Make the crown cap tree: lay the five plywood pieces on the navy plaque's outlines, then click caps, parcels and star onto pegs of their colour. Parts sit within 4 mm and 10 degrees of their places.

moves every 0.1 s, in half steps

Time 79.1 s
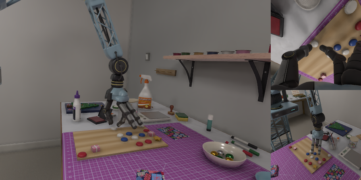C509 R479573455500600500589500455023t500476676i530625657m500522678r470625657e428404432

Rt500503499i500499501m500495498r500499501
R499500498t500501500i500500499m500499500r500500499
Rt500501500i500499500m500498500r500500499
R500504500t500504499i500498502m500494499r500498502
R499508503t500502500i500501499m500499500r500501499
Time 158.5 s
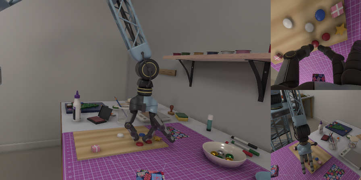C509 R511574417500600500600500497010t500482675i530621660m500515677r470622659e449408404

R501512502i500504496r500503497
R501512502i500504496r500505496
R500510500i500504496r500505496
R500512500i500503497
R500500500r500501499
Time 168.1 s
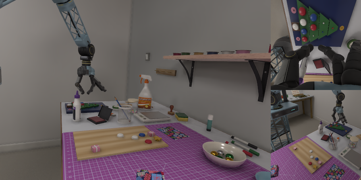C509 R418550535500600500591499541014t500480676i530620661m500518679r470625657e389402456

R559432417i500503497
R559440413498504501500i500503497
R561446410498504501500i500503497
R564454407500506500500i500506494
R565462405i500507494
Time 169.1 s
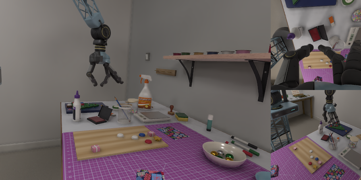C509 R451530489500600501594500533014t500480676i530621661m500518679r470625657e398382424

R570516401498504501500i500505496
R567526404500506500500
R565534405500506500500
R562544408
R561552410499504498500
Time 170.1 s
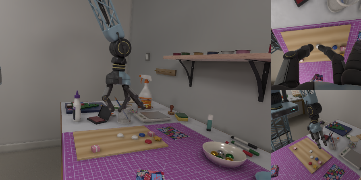C509 R482556445499600501597500526014t500480676i530623658m500518679r470625657e425391414

R535582446
R528572459
R522558470499502498500
R513540481
R507524489
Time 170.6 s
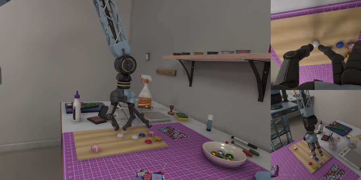C509 R488571436500600500597500524014t500480676i530623658m500518679r470625657e438401413

R503510495
hold
R498500501
hold
hold
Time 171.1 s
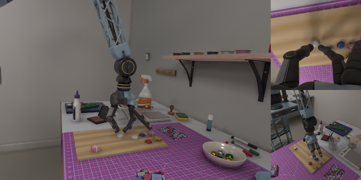C509 R489574435500600500597500524014t500480676i530623658m500518679r470625657e439402413

R500502500
R501506502
R501510502
R501512502
R502512499
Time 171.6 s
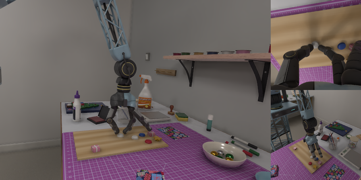C509 R489576436500600500597500524014t500480676i530623658m500518679r470625657e440404414

R502512499
R500512500
R500500500
hold
hold
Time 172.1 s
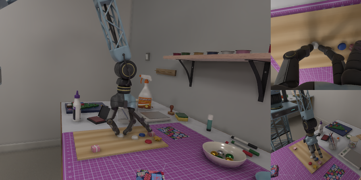C509 R489577436500600500597500524014t500480676i530623658m500518679r470625657e441404414

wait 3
Ri500501499m500499500
Rt500503500m500495499
Rt500504500m500494499
Ri500502498
Rt500505500m500495500
Rt500504500m500501500
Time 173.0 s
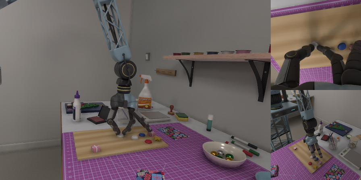C509 R489576436500600500597500524006t500484676i530622659m500513678r470625657e441404414

Rt500501500m500498499r500500501
Rt500503498i500500499m500493497r500496503
R500502500t500506497i500496503m500488495r500493506
R500496500i500493506r500490508
R498490501i500493505m500488495r500492506
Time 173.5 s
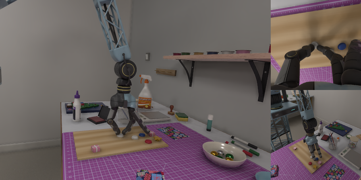C509 R489576436500600500597500524006t500484676i530614666m500513678r470613667e441404414

R497478505i500495504r500495504
R496466508i500495503r500498501
R494452515500498500500i500494504
R491442522r500499500
R485430537501494502500i500495503r500495503
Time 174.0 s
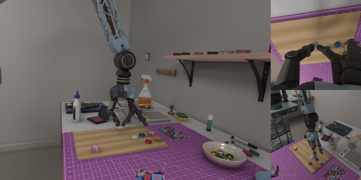C509 R488565439500600500597499525006t500484676i530607671m500513678r470608670e434398413

R476422548501488502500r500493504
R467418559500484500500
R461418568500484500500i500497501r500496502
R454424578498484501500i500497501r500496502
R451430582498484501500
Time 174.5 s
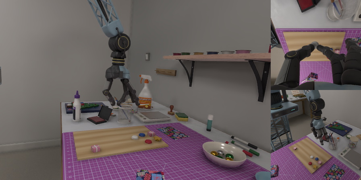C509 R478545455500600500593500537006t500484676i530601673m500513678r470600674e419387414

R446440585500482500500i500495502r500496502
R441446587501482502500
R439456590501482502500i500495502
R436466593501484502500
R432476592500484500500
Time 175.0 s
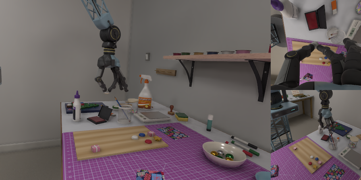C509 R465535475500600500587500549006t500484676i530596675m500513678r470598675e407383418

R430484593500484500500
R428496594500482500500
R428506594500482500500
R430514593501484502500
R429522591501484502500
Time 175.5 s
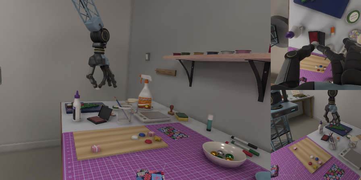C509 R446534498500600500579500562006t500484676i530596676m500513678r470598675e401385428

R430532589500484500500
R430540587502482499500
R431548584502482499500
R436556580503484501500
R437564576500484500500
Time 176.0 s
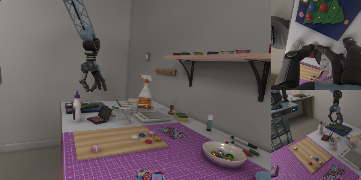C509 R428546522500600500568500573006t500484676i530596676m500513678r470598675e398394444

R442568572502484499500
R447572568502484499500
R454574559502484499500
R463570548502488499500
R472560537502492499500
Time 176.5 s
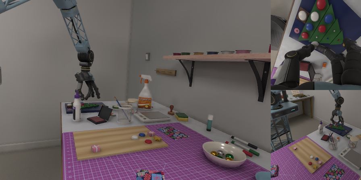C509 R416564537500600499558500581006t500484676i530596676m500513678r470598675e396409460

R480542523
R489528512
R496514506
hold
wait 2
R501504502
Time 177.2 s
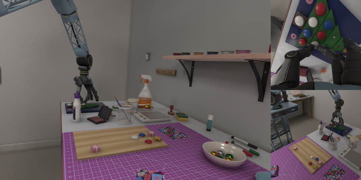C509 R413569540500600500558500582006t500484676i530596676m500513678r470598675e395414464

R501508502
R501510502
R500510500
R500510500
R500510500
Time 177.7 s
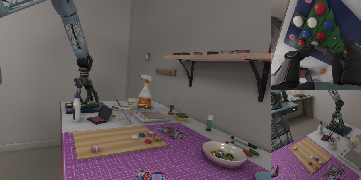C509 R414571540500600500558500582006t500484676i530596676m500513678r470598675e396416465

hold
hold
hold
R499504498t500510496m500484493r500499500
R499512498m500483492
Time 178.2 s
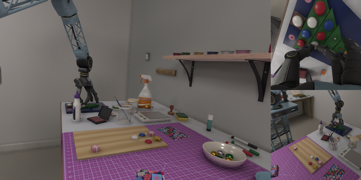C509 R414572540500600500558500582006t500483676i530596676m500513678r470597675e396416466

R500518500t500511495r500498500
R502526499i500499501
R499532498
R499536498
R499536498t500510497m500486495
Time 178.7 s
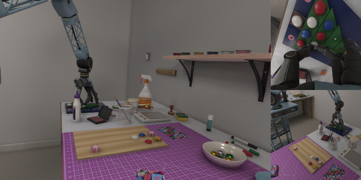C509 R414573540500600500558500582006t500482675i530595676m500512677r470595676e396417466

Rt500506499i500504498m500492498r500504499
Ri500508496r500508496
Rt500507498i500509495m500491497r500509496
hold
R499530498i500506497m500492497r500505497
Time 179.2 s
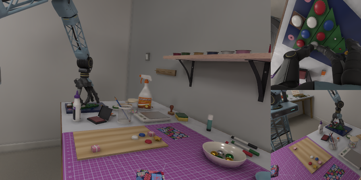C509 R414573540500600500558500582007t500482675i530603672m500512677r470604672e396417466

R499518498t500503500i500511493m500497500r500510493
R499510498t500500501i500516489m500503501r500516489
R499502498t500498501i500516489m500505501r500518487
R499494498i500512490m500506502
R501484497t500497501i500507494
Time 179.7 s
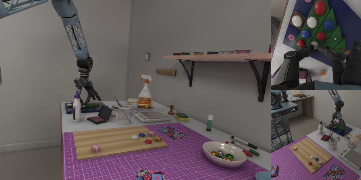C509 R414572540500600500558500582011t500482675i530621660m500516677r470622659e396416466

R506470492m500502501
R512454485
R523442473501498502500
R535430461501496502500t500501500
R551424445500494500500t500501500
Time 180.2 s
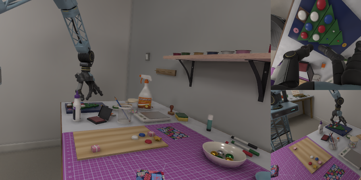C509 R418561535500600501557500582014t500480676i530624657m500518678r470624657e397407458

R559422438500494500500
R565426430498494501500
R570432426498494501500
R573436423498492501500t500499500
R575442420498492501500
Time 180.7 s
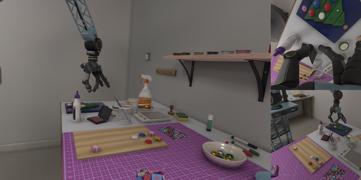C509 R432544520500600501552499585013t500481676i530624657m500518678r470624657e403394440

R578450417498492501500
R580456417498494501500
R581464414500494500500
R580470412500492500500
R582478410498492501500
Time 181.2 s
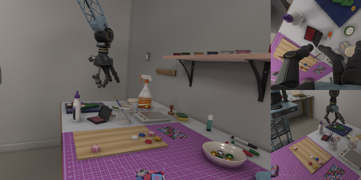C509 R452533499500600501547499589014t500480676i530624657m500518678r470624657e409386423

R582488410498494501500
R582498410498494501500
R581506408500492500500
R578518406500492500500
R577528407500494500500
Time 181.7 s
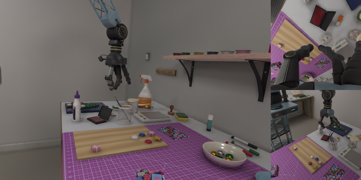C509 R475532474500600501540500592014t500480676i530624657m500518678r470624657e417385411

R575540410499494498500
R572548413499492498500
R566558415500492500500
R561566418500494500500
R556576422499494498500
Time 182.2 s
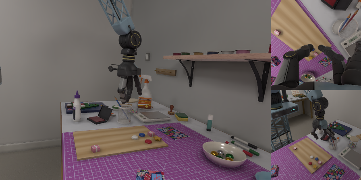C509 R492545453499600501534500594014t500480676i530624657m500518678r470624657e431391404

R552584428499492498500
R546588434499492498500
R537588441500494500500
R528580453499496498500
R522568463499498498500
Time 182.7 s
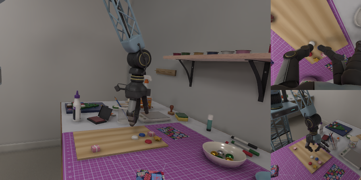C509 R503566437499600500529500596014t500480676i530624657m500518678r470624657e446403400

R515550476499498498500
R509532484
R504516492
hold
R500502500
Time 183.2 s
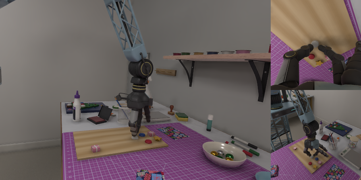C509 R506574433500600500528500596014t500480676i530624657m500518678r470624657e451408399

R500500500
hold
hold
R500504500
R502510499
R502512499
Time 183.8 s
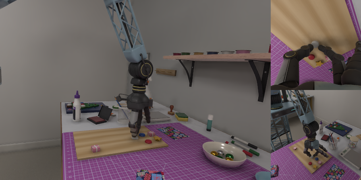C509 R506575433500600500528500596014t500480676i530624657m500518678r470624657e451409400

R500512500
R500512500
R500512500
R501512502
R500498500
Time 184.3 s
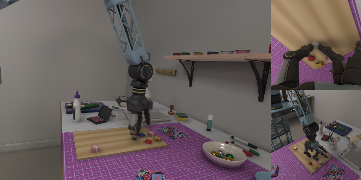C509 R506577433500600500528500596014t500480676i530624657m500518678r470624657e452411400

R500498500
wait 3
Rt500501500
Rt500502500m500496499
Rt500504500m500499499
Rt500505500m500499500
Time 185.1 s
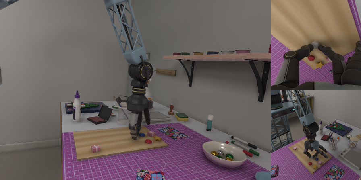C509 R506577433500600500528500596013t500481676i530624657m500517678r470624657e452410400

hold
Rt500505500
R501502502t500506500
hold
Rt500506500
Rt500501499m500498499
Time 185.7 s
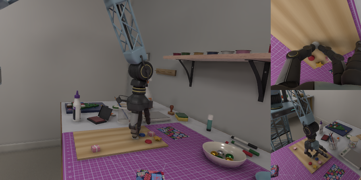C509 R506576433500600500528500596007t500487676i530624657m500517678r470624657e452410400

Rt500503498i500498502m500493497r500498502
Rt500506497i500494505m500489496r500493506
Rt500508497i500493506m500487496
R500500500t500508497i500492506r500492506
R498494501i500492506r500492506
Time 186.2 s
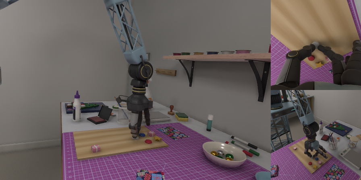C509 R506576433500600500528500596006t500487676i530618662m500516678r470617663e452410400

R499484503i500492506m500488495r500492506
R496468506i500492505r500492505
R493456511i500492505r500492505
R487444517i500492505r500492505
R482432527i500492505r500492505
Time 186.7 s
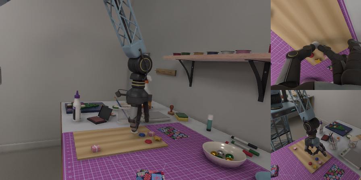C509 R504568435500600500528500596006t500487676i530606670m500516678r470606671e447405399

R475420538i500492505r500493504
R468414549i500492504r500496502
R461414559
R453416568501502502500r500498501
R447422576i500497501r500498501
